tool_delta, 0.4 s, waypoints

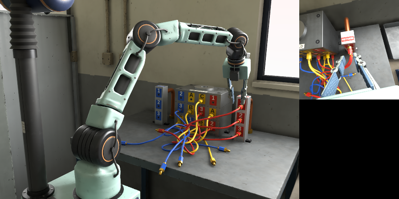R 369 265 1158, 21 89 40, 89 0 -46, 31. Base. Camera 474, 0 23 97, 100 0 0

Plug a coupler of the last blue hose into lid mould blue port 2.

R478470452523501457503 B500500500
